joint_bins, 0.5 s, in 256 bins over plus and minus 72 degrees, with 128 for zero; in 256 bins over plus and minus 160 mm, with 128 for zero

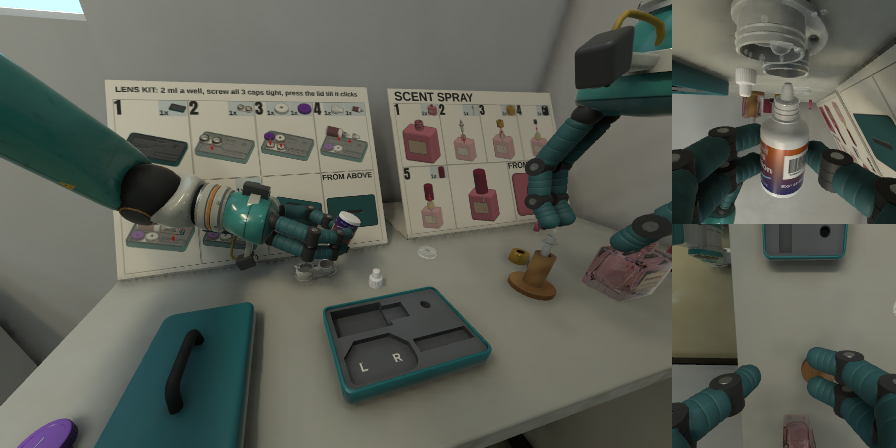R joints 102 100 -87 142 96 -75 60, 313 -289 131, -1 0 -100, 100 6 -1, 32, tips 0 -25 145, 12 24 147, -12 24 147. L joints 108 35 -127 83 -127 -46 121, 467 -95 66, -13 -95 -27, 99 -14 0, 26, tips 0 21 145, 12 -21 147, -12 -21 146. Torso joints 445. Base. Head -14 26. Camera 194 -23 216, 87 -22 -44, -25 -97 0

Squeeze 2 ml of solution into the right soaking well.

128 128 128 128 128 128 128 65 128 128 128 128 128 128 128 128 128 128 128 128 128 128 128 128 23 128 128 128 128 128 128 128 128 128 128 128 128 128 128 128
